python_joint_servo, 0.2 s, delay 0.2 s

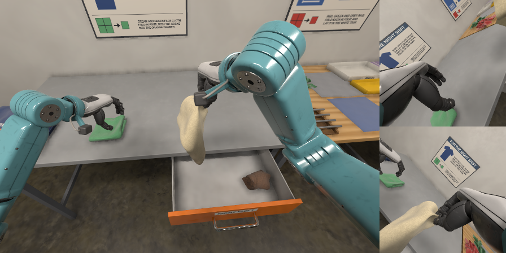R joints 60 15 -37 128 24 -115 42, 474 -82 1154, 25 5 -97, 95 19 25, 1, tips 17 33 124, 22 50 126, 5 47 125. L joints 38 32 -20 108 42 -72 6, 566 207 1024, 24 -11 -97, -87 41 -26, 49, tips 15 -15 124, 21 -79 125, 4 -79 126. Torso joints 350. Base. Head -6 46. Camera 134 -8 1407, 69 -7 -72, -10 -99 0
right.servo_j([1.055, 0.262, -0.640, 2.238, 0.414, -1.999, 0.729])
right.gripper.move(0.001)
right.move_thumb(0.017, 0.033, 0.124)
right.move_index(0.022, 0.050, 0.126)
right.move_middle(0.005, 0.047, 0.125)
left.servo_j([0.671, 0.567, -0.347, 1.880, 0.728, -1.258, 0.100])
left.gripper.move(0.049)
left.move_thumb(0.015, -0.015, 0.124)
left.move_index(0.021, -0.079, 0.125)
left.move_middle(0.004, -0.079, 0.126)
torso.move(0.350)
base.move(0.000, 0.000, 0.000)
head.move(-0.101, 0.799)

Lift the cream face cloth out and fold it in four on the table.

right.servo_j([1.048, 0.276, -0.620, 2.227, 0.446, -1.963, 0.695])
right.gripper.move(0.000)
right.move_thumb(0.020, 0.074, 0.104)
right.move_index(0.017, 0.021, 0.109)
right.move_middle(0.005, 0.035, 0.117)
left.servo_j([0.674, 0.568, -0.347, 1.874, 0.743, -1.246, 0.080])
left.gripper.move(0.050)
head.move(-0.102, 0.801)
